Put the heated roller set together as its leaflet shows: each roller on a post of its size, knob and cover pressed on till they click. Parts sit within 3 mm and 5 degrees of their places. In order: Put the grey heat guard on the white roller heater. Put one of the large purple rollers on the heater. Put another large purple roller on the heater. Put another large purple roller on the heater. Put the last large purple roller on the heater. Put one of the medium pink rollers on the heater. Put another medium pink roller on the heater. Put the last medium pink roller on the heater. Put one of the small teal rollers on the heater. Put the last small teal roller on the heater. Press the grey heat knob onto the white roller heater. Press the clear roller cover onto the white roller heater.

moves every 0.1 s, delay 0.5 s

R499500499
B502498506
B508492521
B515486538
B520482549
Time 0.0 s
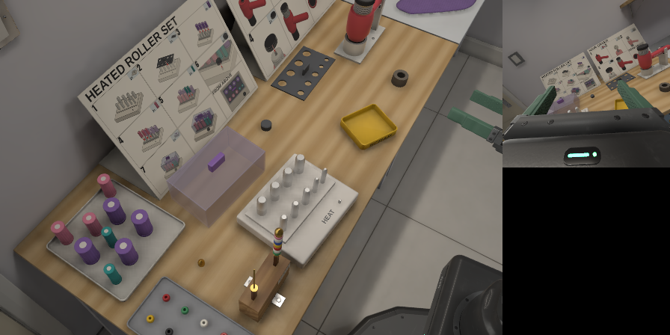C557 R590661389426507567564537567110e621566326

B521481553
B519483548
B514488534
R500499498 B506494516
hold
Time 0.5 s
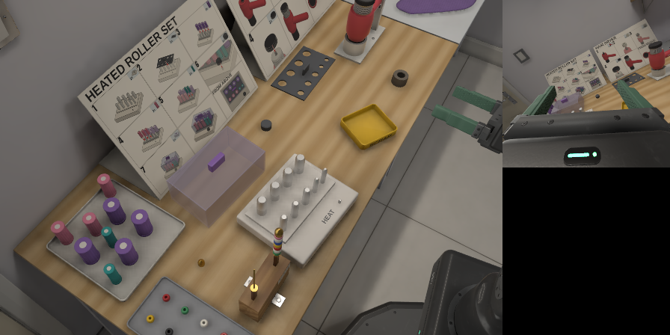C557 R580661392421507560558537572110e617566330

hold
hold
hold
hold
hold
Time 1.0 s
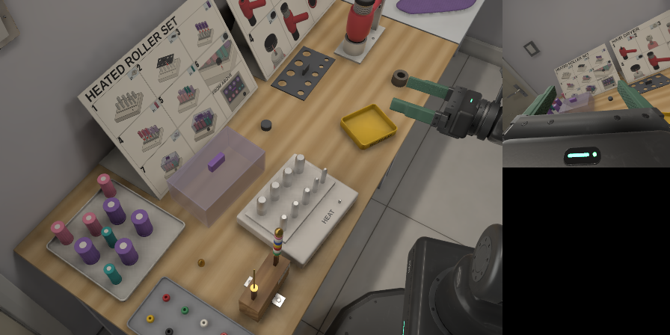C557 R564661395414507550549537579110e608566340

R497503504499497496500
R493508510497494491500
R488515518495488483500
R485521525495483478486
R482523533498480481500
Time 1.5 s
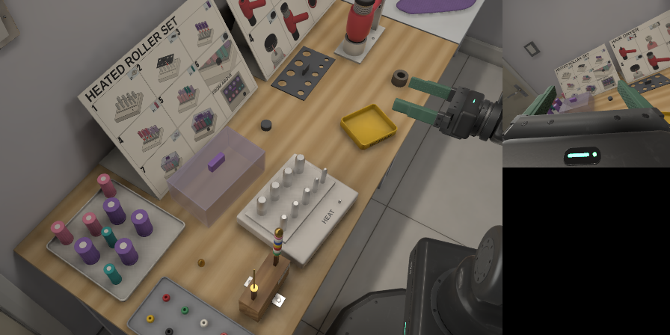C557 R565661395414507550549537579110e608566340

R481524538501478486466
R481525539502477485500
R481526538503477481480
R482527538505478480500
R483527539506478480483
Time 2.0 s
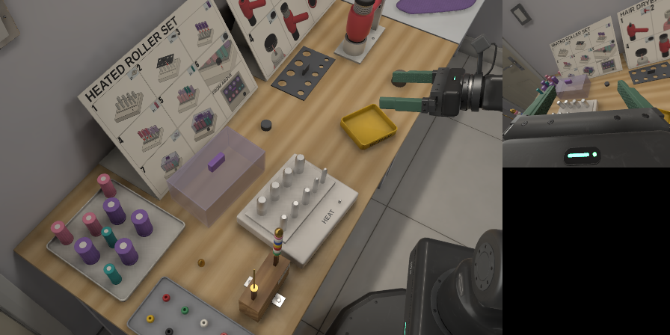C557 R559669405410533529539530587109e603566341

R484527540507477480500
R484526540508477481485
R485526540509477482500
R486527541510476483500
R486528541512476483500
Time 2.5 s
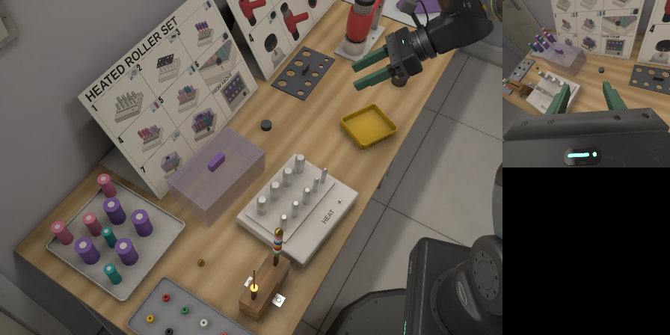C557 R549684428421561493505518598048e594576366

R486528542513476484500
R486527542514475485500
R487528542515474485500
R488529541516473486500
R490529538516474487500
